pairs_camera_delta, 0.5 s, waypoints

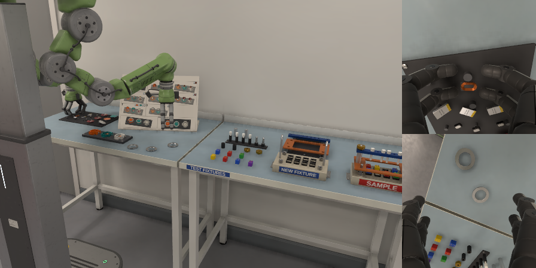R -150 -58 1490, -1 93 36, -9 -36 93, 126, tips 18 -74 147, 18 74 147, -18 74 147, -18 -74 147. L -740 -112 1967, -1 94 35, 53 -29 80, 31, tips 19 23 131, 18 -23 131, -18 -23 130, -18 23 131. Base. Camera 612, 1 -93 -36

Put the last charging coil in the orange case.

R: position x=+0 y=+0 z=+0 rotation rx=+0.1 ry=+0.0 rz=+0.0 | L: position x=-1 y=+6 z=+2 rotation rx=+0.2 ry=+0.0 rz=+0.0 grip=-10 thumb thumb_x=+0 thumb_y=-6 thumb_z=+0 index index_x=+0 index_y=+5 index_z=+0 middle middle_x=+0 middle_y=+5 middle_z=+0 ring ring_x=+0 ring_y=-5 ring_z=+0 | base forward=+0 left=+0 turn_left=+0.0
